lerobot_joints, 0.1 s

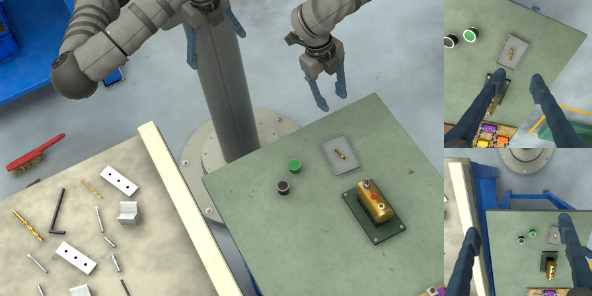R joints 105 33 -71 126 -110 130 -135, 327 -94 353, 0 0 -100, -12 99 0, 124. L joints 89 33 -84 112 -139 116 -133, 508 103 197, 20 3 -98, -13 99 1, 40. Camera 1352 -406 1575, -53 13 -84, 47 87 -16
{"right_j1.pos": 105.0, "right_j2.pos": 32.7, "right_j3.pos": -70.5, "right_j4.pos": 126.3, "right_j5.pos": -110.0, "right_j6.pos": 130.4, "right_j7.pos": -135.0, "right_grip.pos": 100, "left_j1.pos": 88.8, "left_j2.pos": 32.9, "left_j3.pos": -84.5, "left_j4.pos": 111.8, "left_j5.pos": -139.5, "left_j6.pos": 116.1, "left_j7.pos": -133.2, "left_grip.pos": 32}

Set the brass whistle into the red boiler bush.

{"right_j1.pos": 105.0, "right_j2.pos": 32.8, "right_j3.pos": -70.5, "right_j4.pos": 126.3, "right_j5.pos": -110.0, "right_j6.pos": 130.3, "right_j7.pos": -135.0, "right_grip.pos": 100, "left_j1.pos": 81.5, "left_j2.pos": 30.7, "left_j3.pos": -88.3, "left_j4.pos": 107.6, "left_j5.pos": -147.5, "left_j6.pos": 107.2, "left_j7.pos": -129.5, "left_grip.pos": 32}
